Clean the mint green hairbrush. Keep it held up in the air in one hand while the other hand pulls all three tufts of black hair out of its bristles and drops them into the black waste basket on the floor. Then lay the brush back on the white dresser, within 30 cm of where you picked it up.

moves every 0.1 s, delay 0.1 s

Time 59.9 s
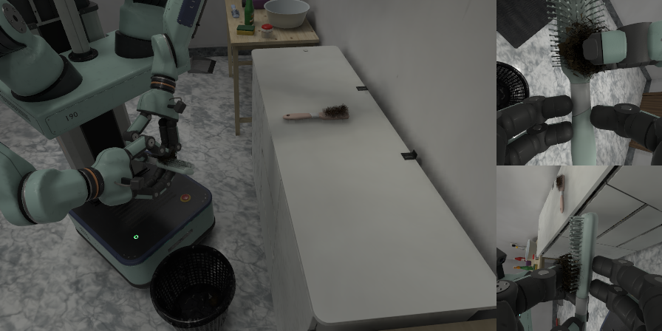C544 R450632389551542575494589455024t500476676i515523678m485522678e360534354 L439640400481571432449434445016t500522659i515485659m485483659e484514478

R498501496509498495500
R498501495509498495500i500484494
R498501495509498495500
R498501495508498495500i500483494
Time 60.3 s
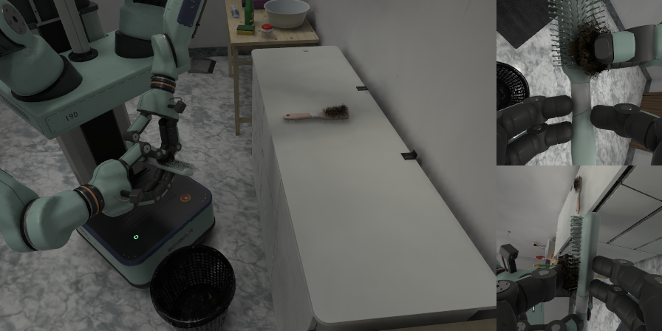C544 R450632388551528581502594467022t500477676i515522678m485521678e359544349 L439640400481571432449434445016t500522660i515485659m485484659e484514478

R498501496507499496500t500516494i500486496m500488496 Lt500485491i500507496m500511495
R498501497506499497500t500509497i500492498m500493498
R499501499505499497500i500497500m500497499
R500501499503499498500t500504499i500496499m500496499
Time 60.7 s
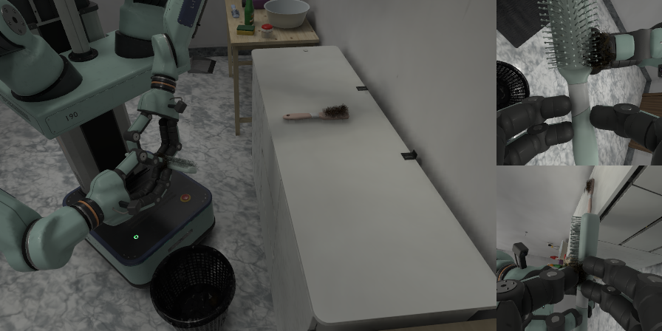C544 R449633386551517584508597476003t500488672i515513675m485513675e358553347 L439640400482571432450433445016t500522659i515484659m485484659e484514479

R500501499502499499500t500505499m500495499
R500501499502499499500t500507498i500495499m500495499
R499502499503500499500t500502500i500498500m500498500
R499502498503500498500t500497502i500501502m500501501
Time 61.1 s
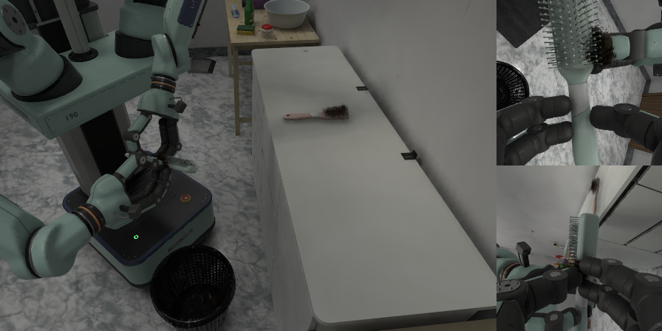C544 R449633386550513585510597479000t500492672i515509674m485509675e358557346 L439640400481570431450433445016t500522659i515483659m485484659e484515479

R499502498503499498500t500495503i500503502m500503502
R500501499i500502501m500502501
R500502499502500499500t500500501i500500501m500500501
R500501499503500498500t500502500i500498500m500498500
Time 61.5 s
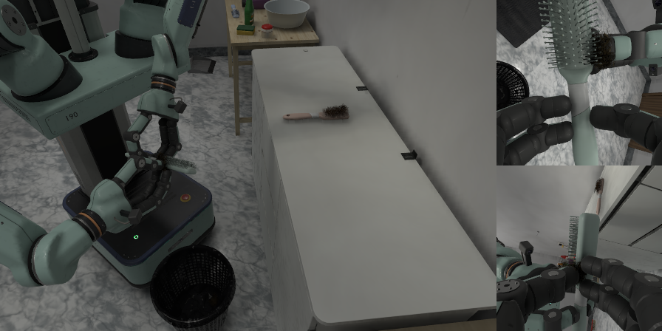C544 R448634385550509586512598483001t500488674i515511676m485511676e358561346 L439640400481570432450433445016t500522659i515483659m485484659e484515479

R500502499504499498500t500503499
R500502499503499498500t500504499i500496499m500496499
R500501500502500499500t500504499i500496499m500496499
Rt500504499i500496499m500496499
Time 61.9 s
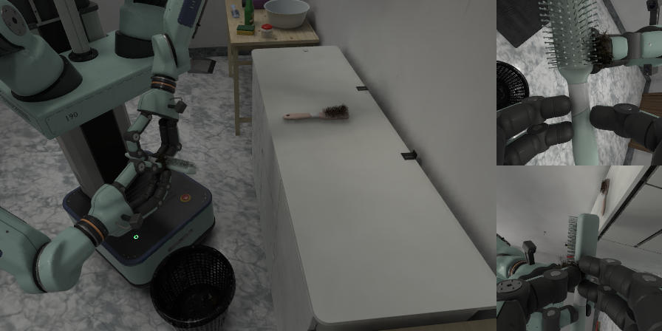C544 R448634385549504587515598487000t500491674i515508676m485508676e358565345 L439640400481570432450433445016t500522659i515483659m485484659e484515479

Rt500504499i500496499m500496499
Rt500505498i500496499m500496499
Rt500506498i500495499m500496499
Rt500506497i500495498m500495498
Rt500507497i500494498m500494498
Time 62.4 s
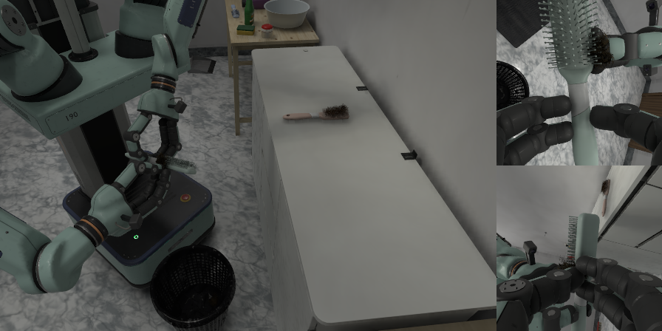C544 R448634385550503587515598488000t500495673i515505676m485505676e358566345 L439640400481570432450433445016t500522659i515483659m485484659e484515479

Rm500494498
Rt500508497i500493497m500494498
Rt500509496i500492497m500493497
Rt500510496m500492497
Rt500511495i500491496
R500499499i500490495m500491496
R497498496t500510495i500491496
R494496492t500508496i500492497m500493497
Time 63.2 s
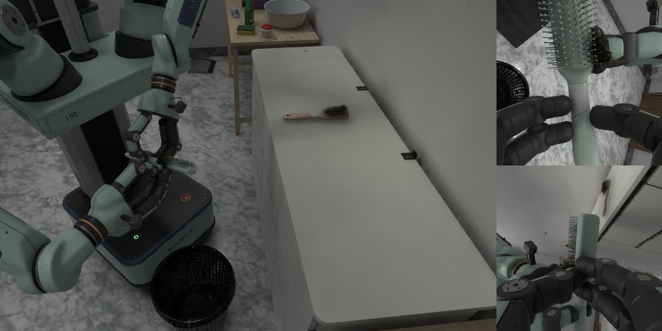C544 R448634385550503587515598488000t500496674i515505676m485504676e358566345 L439640400481570432450433445016t500522659i515483659m485484659e484515479

R492492489498500501500i500493497
R491489488496500502500t500507497m500494498
R492486490493501504500t500506498i500494498
R493485492490502505500m500495498
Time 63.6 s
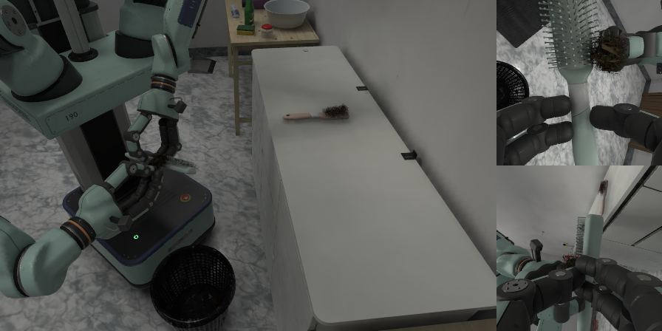C544 R445631380550508586513598484000t500495674i515505677m485504676e356561345 L439640400481570432450433445016t500522659i515483659m485484659e484515479

R493485494489502506500
R493485494489502506500i500493497m500494498
R495487495491502505500
Rt500506498i500494498m500495498
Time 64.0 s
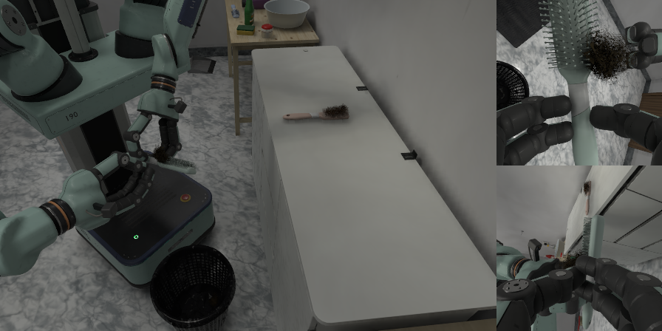C544 R442625377551525582504595469000t500495675i515505677m485504677e353545349 L439640400481570432450433445016t500522659i515483659m485484659e485515479

Rt500505498i500495498
Rt500504498m500496498
Rt500501500i500498500m500499500
Rt500498501i500501500m500501500
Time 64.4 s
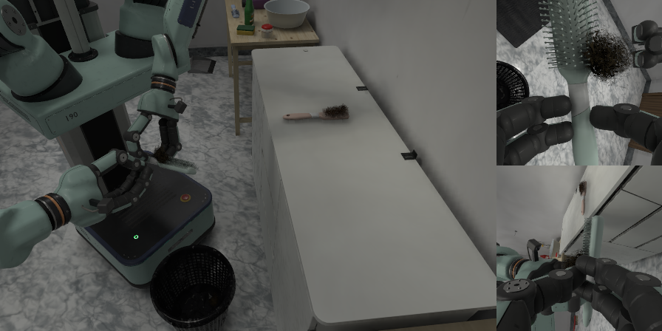C544 R442624377551528581502594467000t500495675i515505677m485504677e353540351 L439640400481570432450433445016t500522659i515483659m485484659e484515479

Rt500498501
Rt500498501m500501501
Rt500498500i500499500m500501500
R497493498495501503500
R493485494490502506500 Lt500485491m500511496
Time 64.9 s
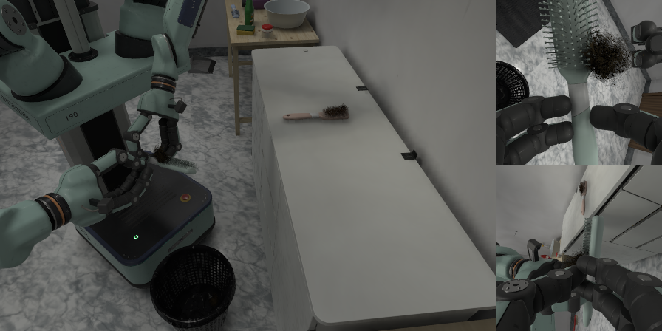C544 R442624377551528581502594466000t500494675i515506678m485506678e353540351 L439640400481570432450433445016t500522659i515483659m485484659e484515479

R494486495491502505500t500499500m500499500
R497494498t500501500m500499500
Rt500501500
R500500500500500500500i500499499
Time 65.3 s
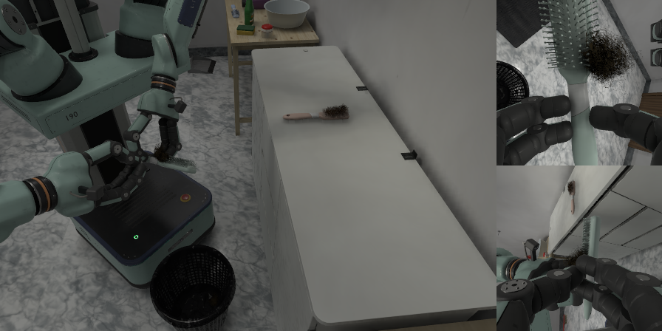C544 R440620375551539577496590457000t500493675i515505678m485506678e352530355 L439640400481570432450433445016t500521659i515483659m485483660e484515479

Rt500499500
hold
Rt500501500
Rt500499500i500501500m500501500
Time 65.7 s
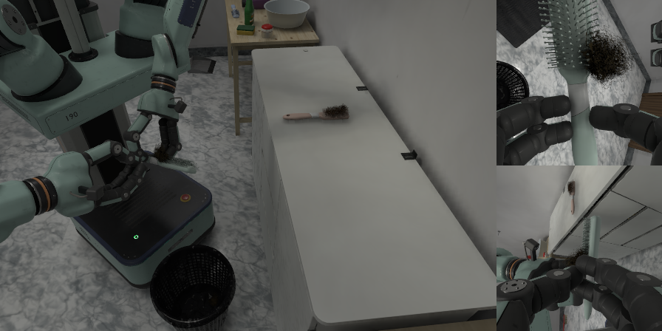C544 R440620375551539577496590457000t500493675i515505677m485505678e352529355 L439640400481570432450433445016t500521659i515483659m485483660e484515479

Rt500490501i500510501m500510501
Rt500478502i500519501m500514500
Rt500476501i500524501m500520500
Rt500483500i500518500m500519500
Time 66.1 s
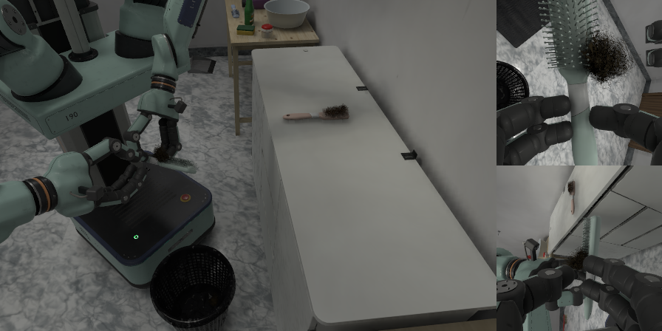C544 R440620375551539577496590457016t500478677i515518678m485516678e352529355 L439640400481570432450433445016t500521659i515483659m485483660e484515479

R500500500
Rt500498500
hold
R500500501498500501500
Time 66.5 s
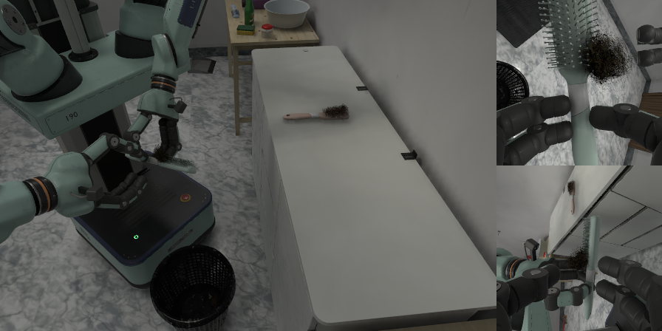C544 R440620375551539577496590457042t500467676i515531678m485531678e352530355 L439640400481570432450433445016t500521659i515483659m485483660e484515479

R501499504495501502500 Li500509496m500512494
R502497507492502504500
R503496510489503506500
R504496511488503507500
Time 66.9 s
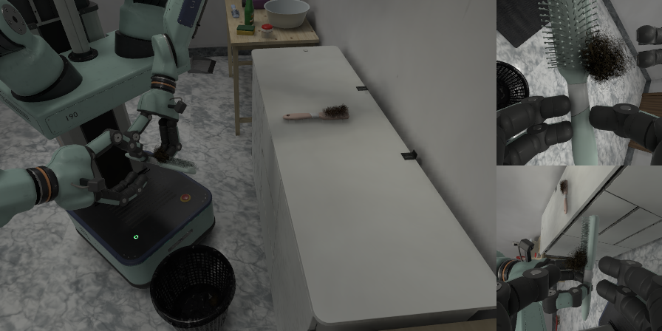C544 R440620377551547572491586450042t500467676i515532678m485532678e352525358 L439640400481570432450433445016t500521659i515483660m485483660e484515479

R504496511487503507500
R504497510487502507500
R503497511487503507500
R503497511487503507500
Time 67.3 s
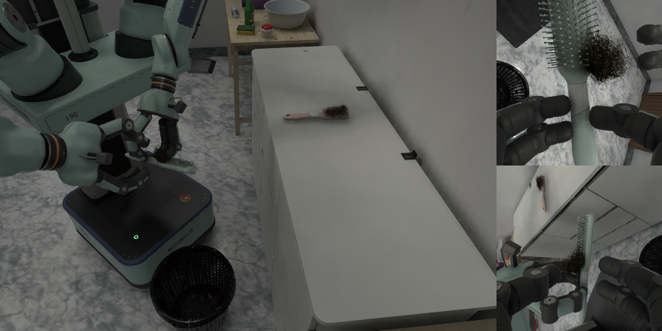C544 R442619381548564560481574436042t500467676i515532678m485532678e354512367 L439640400481570432450433445016t500521659i515483660m485483660e484515479

R504496511487502508500
R504497511487502508500
R504497512487503507500
R504497512487503507500
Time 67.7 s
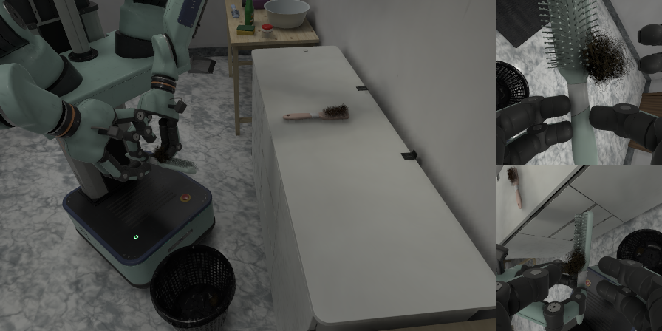C544 R443618385542579545471559424042t500467676i515532678m485532678e357501378 L439640400481570432450433445016t500521659i515483660m485483660e484515479

R504497511487503507500
R505498511488503507500
R505502512488502507500
R506507511490502506500
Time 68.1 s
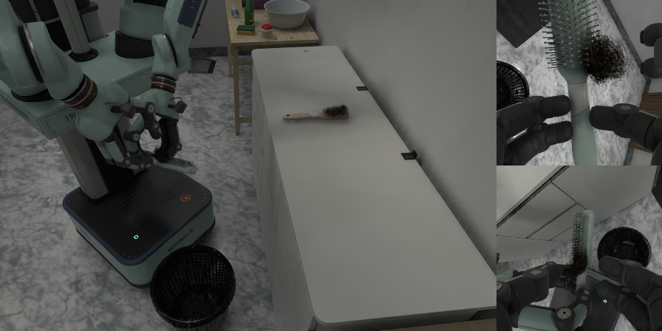C544 R445618389536589528462541417042t500467676i515532678m485532678e361493388 L439640400481570432450433445016t500521659i515483660m485483660e484515479

R507513509494501503500
R507517506
R506517504
R504513503
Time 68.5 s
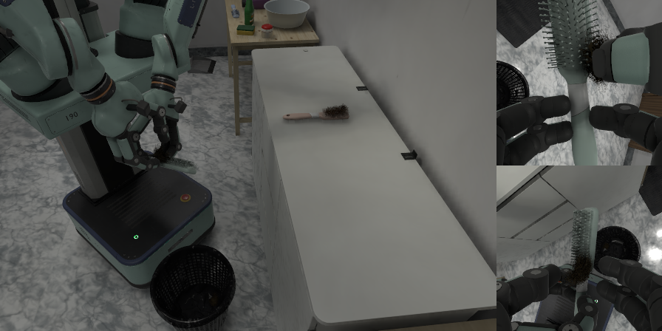C544 R448623392532592521460533415042t500467676i515532678m485532678e368492392 L439640400481570432450433445016t500521659i515483660m485483660e484515479

R502507502
hold
hold
Rt500503500i500497500m500497500
Rt500505500i500495500m500495500
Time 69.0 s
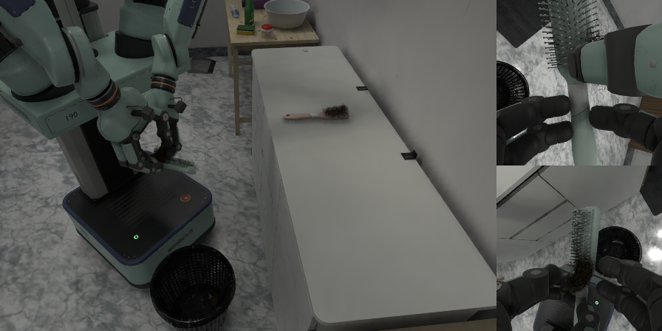C544 R448626393532592521460533415042t500467676i515532678m485532678e371493390 L439640400481570432450433445016t500521659i515483660m485483660e484515479

Ri500495500m500495500
Rt500505500i500495500m500495500
Rt500505500i500495500m500495500
Rt500505500i500495500m500495500
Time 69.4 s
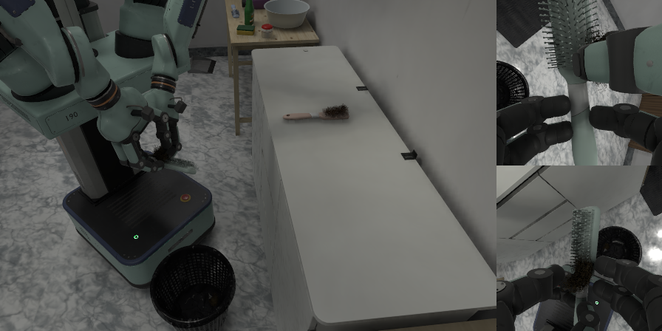C544 R448626393532592521460533415032t500472676i515526678m485527678e371493390 L439640400481570432450433445016t500521659i515483660m485483660e484515479

Rt500505500i500495500m500495500
Rt500505500i500495500m500495500
Rt500505500i500495500m500495500
Rt500505500i500495500m500495500
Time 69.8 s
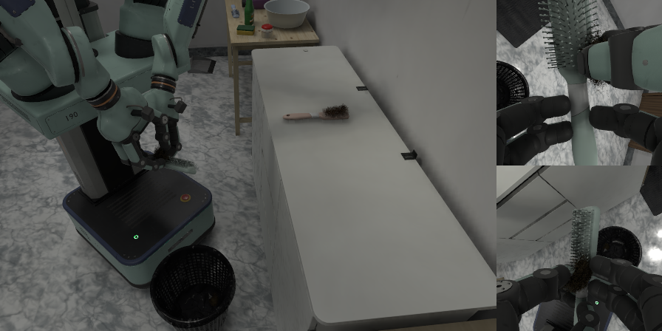C544 R448626393532592521460533415019t500479676i515521678m485521678e371493390 L439640400481570432450433445016t500521659i515483660m485483660e484515479

Rt500505500i500495500m500495500
Rt500505500i500495500m500495500
Rt500505500i500494500m500495500
Rt500505500i500494500m500495500
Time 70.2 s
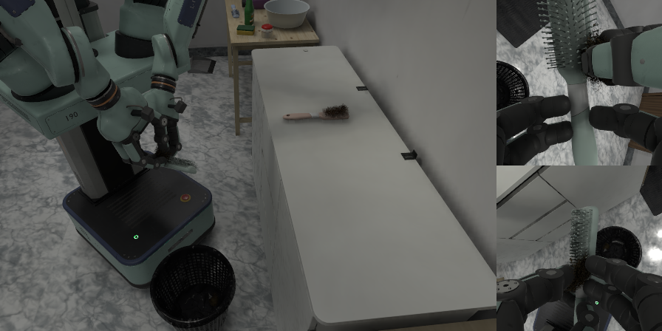C544 R448626393532592521460533415009t500484676i515516678m485516678e371493390 L439640400481570431450433445016t500521658i515483660m485483660e485515479

Rt500505500i500494500m500495500
Rt500505500i500494499m500495500
Rt500505500i500494499m500495500 Lt500487493i500511495m500513493
Rt500505500i500494500m500494500
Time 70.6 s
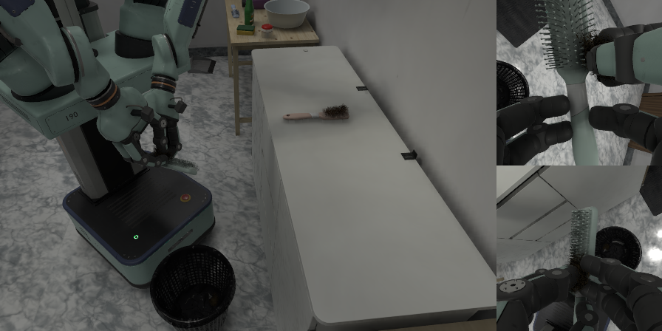C544 R448626393532592521460533415000t500491677i515510679m485510678e371493390 L439640400481570431450433445016t500521658i515482660m485483660e485515479

Rm500494499
Ri500497498m500496498
Rt500509496i500492496m500491496
Rt500514494i500488495m500488495
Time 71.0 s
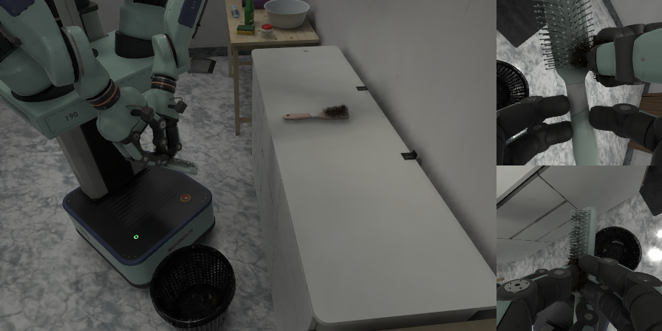C544 R448626393532592521460533415000t500492678i515509680m485508680e371493390 L439640400481570431450433445016t500521658i515482660m485483660e485515479

Rt500516492i500487495m500486494
hold
hold
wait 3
R499496499t500515493
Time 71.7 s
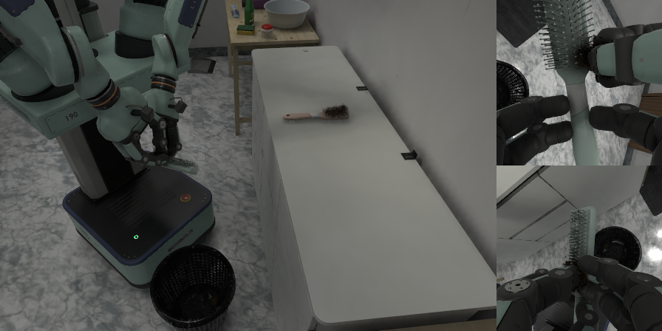C544 R448626393532592521460533415000t500493677i515508679m485508679e371493390 L439640400481570431450433445016t500521658i515482660m485483660e485515479

R497491498t500514493m500487494
R495486496501500500500t500512494i500490496m500489495
R494484493503500499500t500512495m500489496
R493485490506499497500t500513494i500490496m500489495
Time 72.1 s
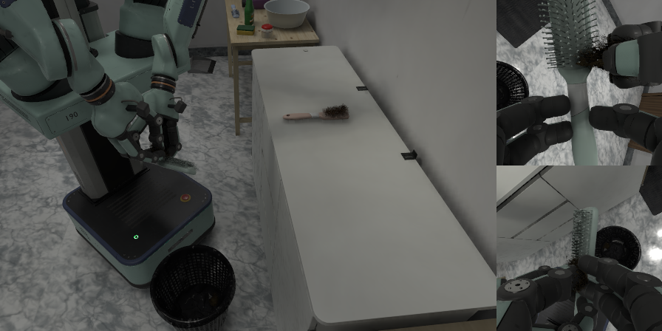C544 R447623392532592521460534415000t500493677i515508679m485508679e368492391 L439640400481570431450433445016t500521658i515483660m485483660e485515479

R493488488508498495500i500489496m500488495
R493490487510498494500
R494491487511498494500
R494492487511497494500i500489495
